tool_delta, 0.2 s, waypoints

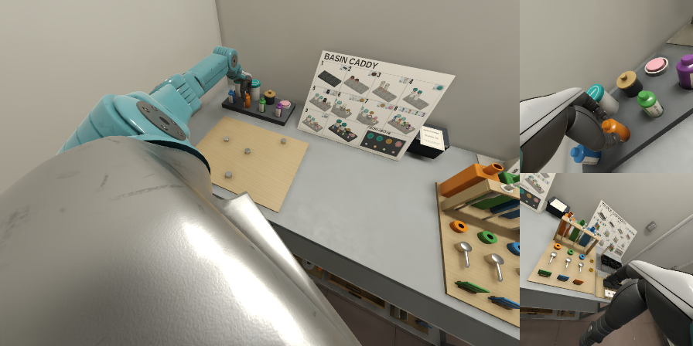R 547 277 -173, 0 100 0, 83 0 56, 96, tips 15 -12 123, 21 106 124, 4 106 125. L -63 464 753, 0 100 0, -39 0 -92, 13, tips 15 -28 125, 15 -67 126, 7 -44 66. Base. Camera 538, 0 82 57, 100 0 0

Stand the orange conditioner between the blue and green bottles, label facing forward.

R500500500 L500500500500500498487t501490498i501510498m500500498 B500500500
